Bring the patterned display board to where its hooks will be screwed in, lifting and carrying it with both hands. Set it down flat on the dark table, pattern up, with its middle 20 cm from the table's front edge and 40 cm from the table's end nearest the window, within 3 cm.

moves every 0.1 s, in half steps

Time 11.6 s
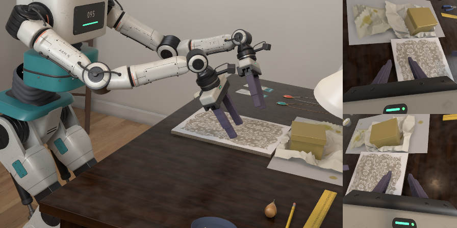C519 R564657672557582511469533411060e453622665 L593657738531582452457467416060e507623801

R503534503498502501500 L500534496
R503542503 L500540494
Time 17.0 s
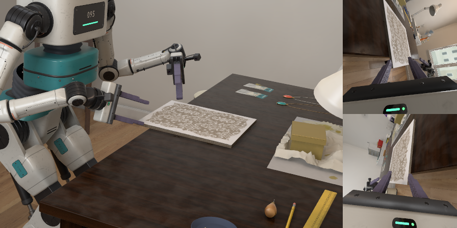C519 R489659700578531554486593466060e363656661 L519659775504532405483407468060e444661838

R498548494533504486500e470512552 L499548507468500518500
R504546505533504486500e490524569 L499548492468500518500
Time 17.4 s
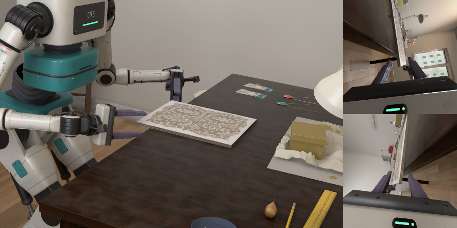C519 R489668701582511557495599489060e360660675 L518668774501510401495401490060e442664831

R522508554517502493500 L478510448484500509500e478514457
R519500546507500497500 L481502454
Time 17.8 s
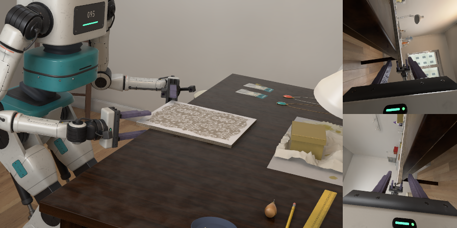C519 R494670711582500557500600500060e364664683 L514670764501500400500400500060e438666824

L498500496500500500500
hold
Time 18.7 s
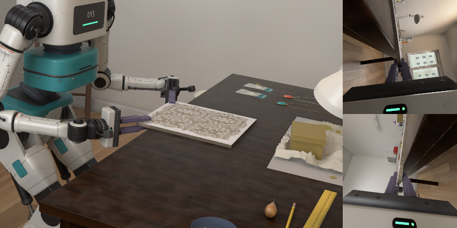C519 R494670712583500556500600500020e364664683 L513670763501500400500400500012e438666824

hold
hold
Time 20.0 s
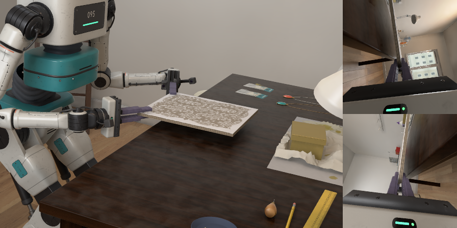C519 R494661712583499556501600499012e363663680 L513661763501499400498400501012e438666825

hold
hold
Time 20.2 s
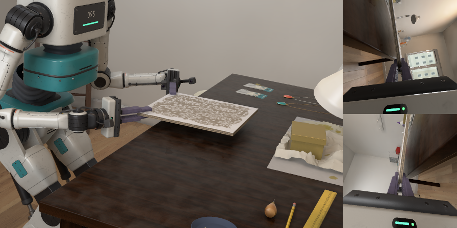C519 R494661712582499557502600499012e363663680 L513661763501499400498400501012e438666825

hold
R500496500498500494500 L501498502e499494524
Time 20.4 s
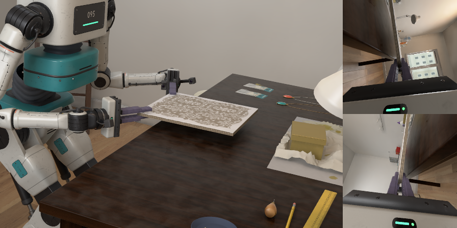C519 R494661712582499557502600499012e363663680 L513661763501499400498400501012e438666825

L501498502498500494500e500484556
Le501476569
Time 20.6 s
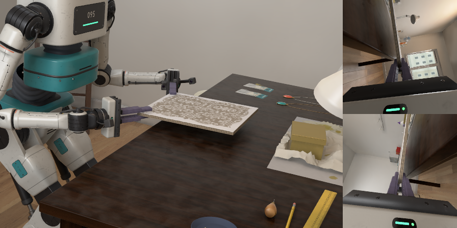C519 R494661712583499556503600498012e363663680 L513661763501498400497400502012e438665830

Le503470570
Le509466568
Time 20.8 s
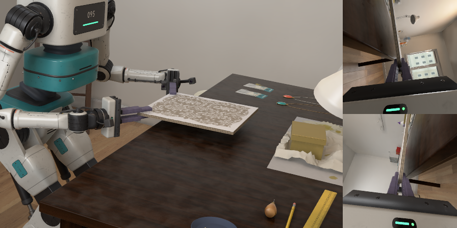C519 R494661712583499556503600498012e363663680 L513661763501498400497400502012e438662838

Le513464566
R498498496 L499498498e514468555
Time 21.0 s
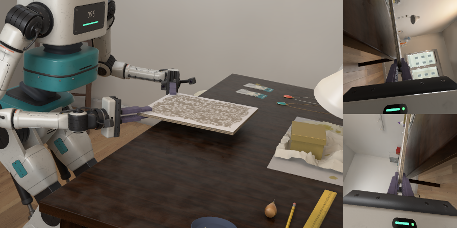C519 R494661712583499556502600498012e363663680 L513661763501498400497400502012e439658845

R495496487 L493496488
R487494473 L487494473
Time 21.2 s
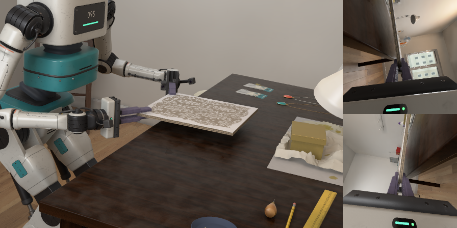C519 R493661710583499556503600498012e363663680 L513661762501499400497400501012e440656849

R477492451 L477494451
R470492433 L470494433
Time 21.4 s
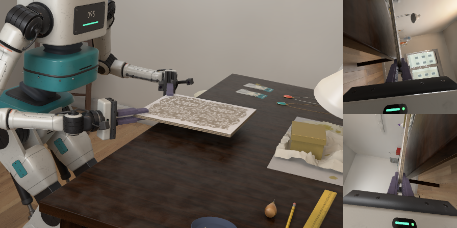C519 R490660703583499556503600498012e361661678 L510660755501499400497400501012e438656848

R463490418e477484475 L463492418
R460492409e479484476 L460492410
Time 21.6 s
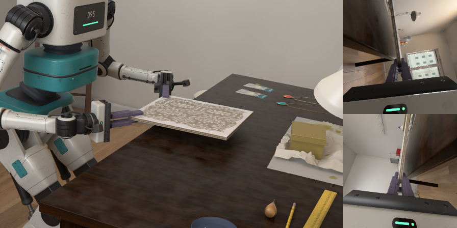C519 R487660696582499557503600499012e358659675 L507660748501499400497400501012e437658845

R461494406e481484475 L461494406
R461494406e486482476 L461496406498502496500
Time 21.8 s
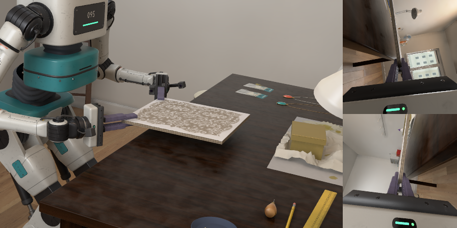C519 R482659683582498557503600499012e356657671 L501659735501499400497400501012e436660842

R459496407e488484477 L459498407
R459498407e494486474 L459498407
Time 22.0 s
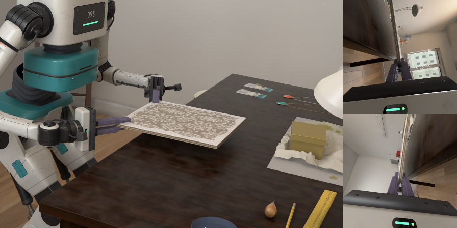C519 R477659673582499557503600499012e354655669 L496659724501499400497400501012e435662837

R460498404e497486471 L458498405
R460496404e502486469 L458498405
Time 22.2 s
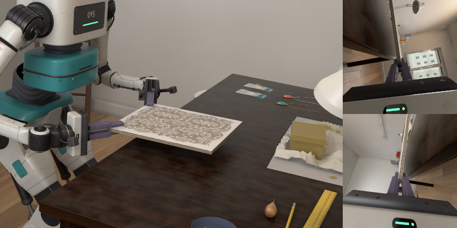C519 R473659665582498557503600499012e353654665 L493659717501499400497400501012e435664833

R461496406e506486467 L459498407
R461498406e508484466 L461498406
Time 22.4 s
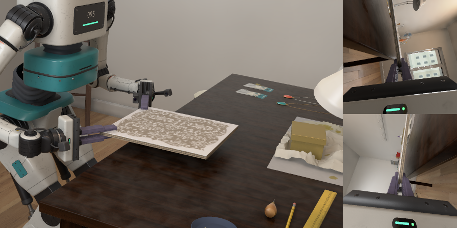C519 R468659652582499557503600499012e354652661 L487659704501499400497400501012e435666827

R461498406e512484462 L461498406
R461500406e516484461 L459500407e504512442
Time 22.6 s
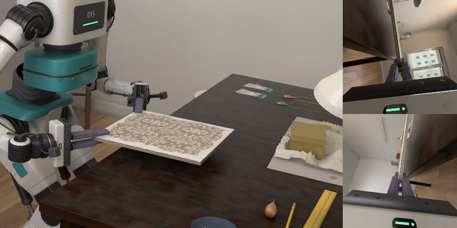C519 R463659642582498557503600499012e355650657 L483659693501499400497400501012e434667820

R461506408e522484460 L460506409e510508446
R465516417e526488463 L463516418e525504461
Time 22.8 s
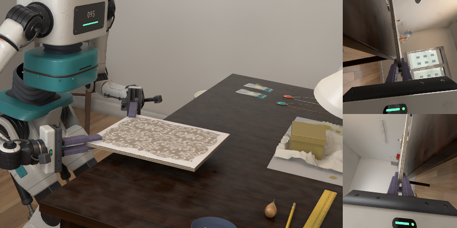C519 R460660634582498557503600499012e357648652 L480660685501499400497400501012e435668814

R476532443500500500500e527496476 L474532444499502498500e537502485
R488544470e525504487 L486544471500502500500e526500494
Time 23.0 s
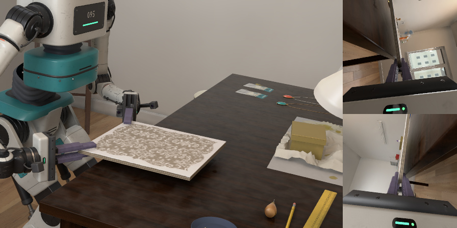C519 R457663627582499557502600499012e360647649 L477663678501499400497400501012e439668811

R495540489501502502500e518506497 L494538490501502502500e507500495
R498526496e511504500 L497524497e500498496
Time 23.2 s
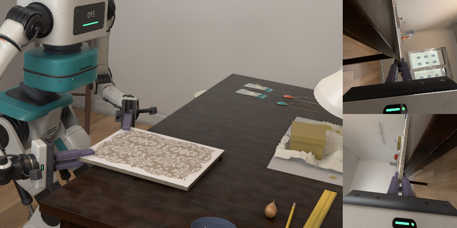C519 R456669625582500557500600500012e362647648 L476669677501500400500400500012e439669811

R500512500499500498500e507504501 L498512501e499500498
R500506500501500502540e503504503 L498506501500502500540e497500499
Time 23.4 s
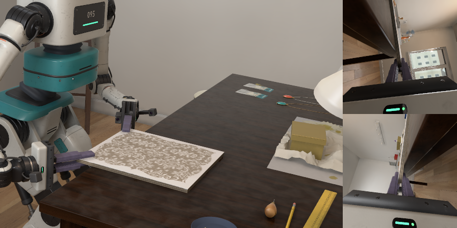C519 R456670625582500557500600500012e363647648 L476670677501500400499400500012e439668811

R500504500501500502540 L498504501501502502540
R500504500501500502540 L498504501501500502540
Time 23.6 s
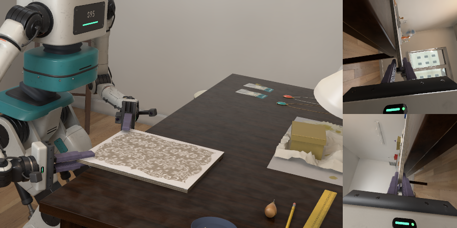C519 R456670625582500557500600500012e363647648 L476670677501500400500400500027e439668810

R500504500501500502540 L500502500500500500540
R500502500500500500539 L500502500500502500522
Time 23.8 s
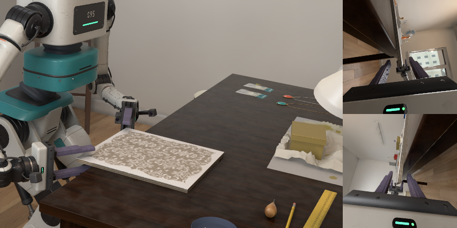C519 R456670625582500557499600500052e363647648 L476670677501500400500400500070e439668810

hold
L500500500
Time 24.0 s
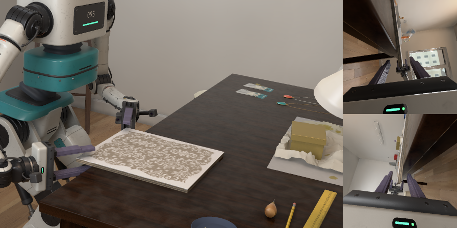C519 R456670625582500557500600500053e363648648 L476670677500500400501400500070e439668810

hold
hold
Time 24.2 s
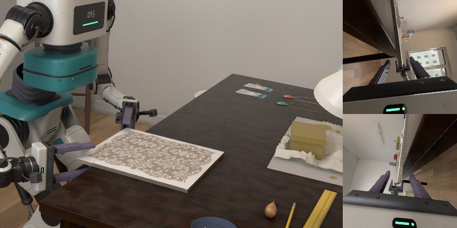C519 R456670625582500557499600500070e363648648 L476670677500500400501400500070e439668810

hold
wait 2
R496500512
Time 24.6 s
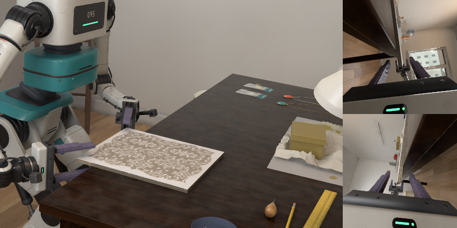C519 R456670625582500557499600500070e363648648 L476670677500500400501400500070e439668810

R492500527498500501500
R489500552495496504500
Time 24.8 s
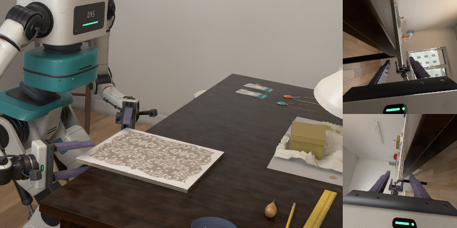C519 R455670630582502557499600499070e361648650 L476670677500500400501400500070e439668810

R489500572491492510500
R488496581487486516500
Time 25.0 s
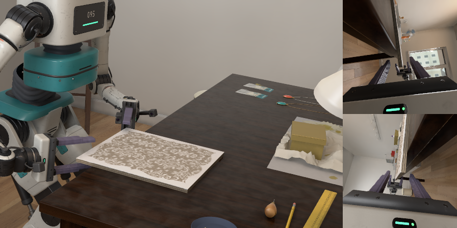C519 R454670636580506559495600496070e355647653 L476670677500500400501400500070e439668810

R491490582482482518500
R502476577481482521500
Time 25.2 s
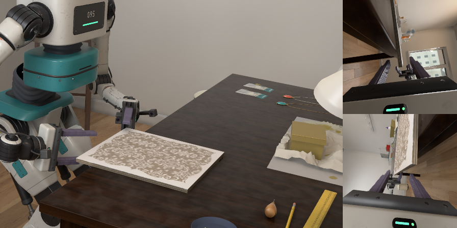C519 R454669647574519564487598487070e350644654 L476670677500500400501400500070e439668810

R511462569482482520500
R517460556484482518500
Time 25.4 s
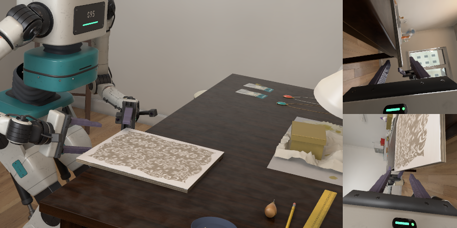C519 R455665653570526567482596481070e347639651 L476670677500500400501400500070e439668810

R518466542485484517500
R512478528488488514500
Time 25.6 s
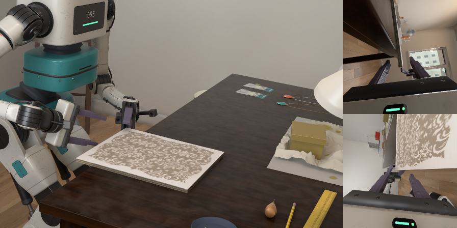C519 R457662658563535569476594474070e347635646 L476670677500500400501400500070e439668810

R505492513492492508500
R502498504
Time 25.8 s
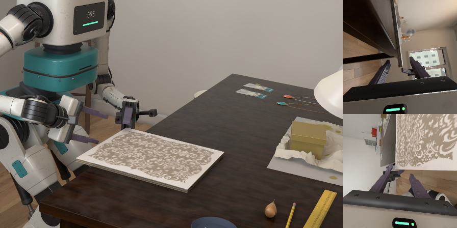C519 R458661659560540570474592470070e348632643 L476670677500500400501400500070e439668810

hold
hold
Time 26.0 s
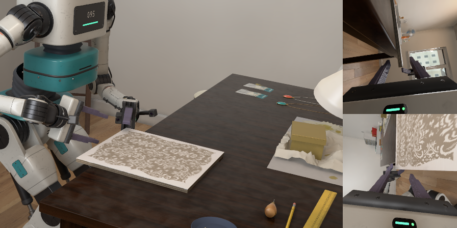C519 R458660660560540570474592470070e349632643 L476670677500500400501400500070e439668810

R515500494500500500500
R531500487
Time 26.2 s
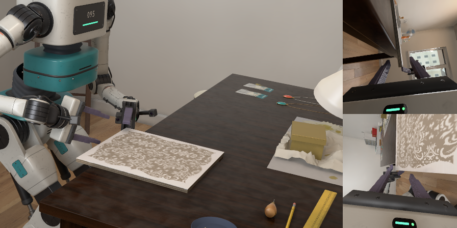C519 R459660659560540570474592470070e350632642 L476670677500500400501400500070e439668810

R542500482
R547500478
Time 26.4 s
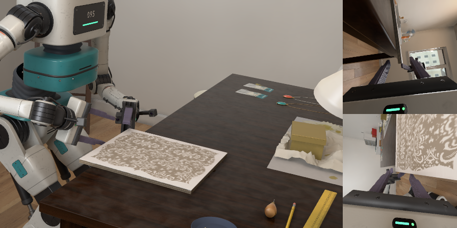C519 R463660657559540570474592470070e354632639 L476670677500500400501400500070e439668810

R555498475
R556498474e556512483
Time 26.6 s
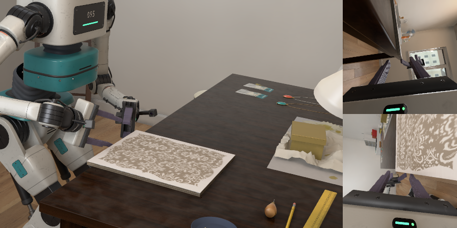C519 R469660655559539570474592470070e360633636 L476670677500500400501400500070e439668810

R552500478
R542502482
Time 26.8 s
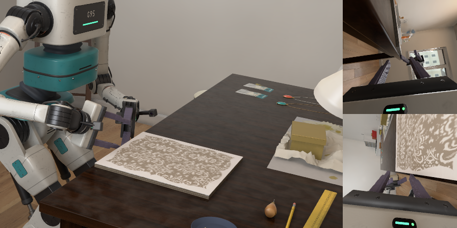C519 R476660652559540570474592470070e366634635 L476670677500500400501400500070e439668810

R530500488
R518500492
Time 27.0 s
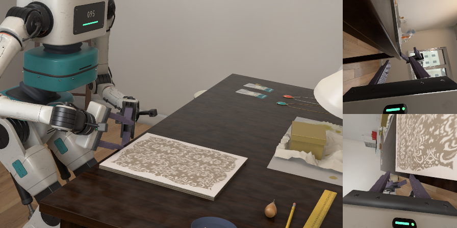C519 R478660651559539570474592470070e369635634 L476670677500500400501400500070e439668810

hold
hold
hold
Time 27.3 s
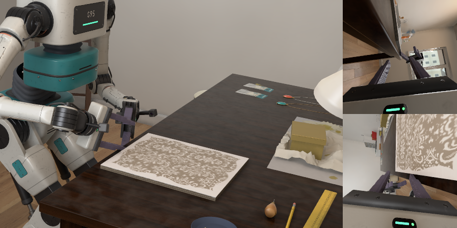C519 R479660650559540570474592470070e370635634 L476670677500500400501400500070e439668810

R494496496 L496496506
R485492495 L491492515
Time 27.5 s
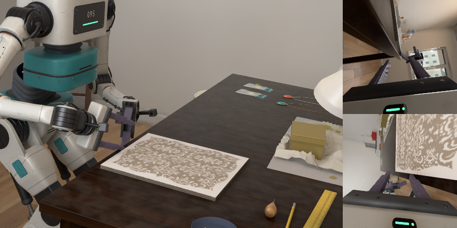C519 R479660650560540570474592470070e370635634 L476670677500500400501400500070e439668811

R472480495 L487480527
R465464489500500500537 L486464534500500500537
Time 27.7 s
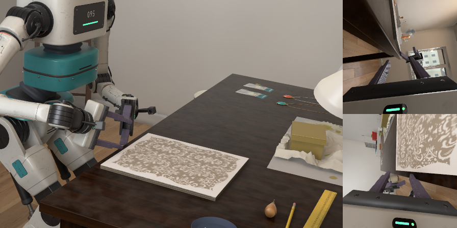C519 R476658649560540570474592470070e367633633 L474668680500500400501400500070e439668814

R469444478 L494444537
R477432471500500500540 L506430534499500498540e501498528
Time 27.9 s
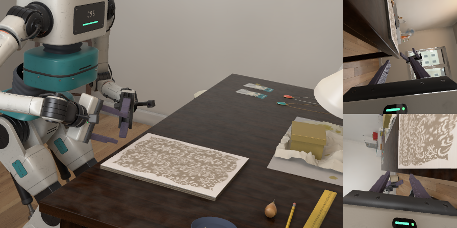C519 R472652647560540569474592470079e364629632 L473662684500501400500400499070e439667819

R484434472500498500540 L511434530500500500540e501498517
R488446477502498499528 L511446526500500500540
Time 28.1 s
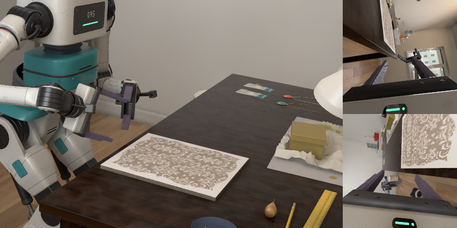C519 R470646644560540569474592469111e363626630 L474656687501501400500400499087e439667821

R492462482 L508462518498500501530
R495478489500500500500 L505476511
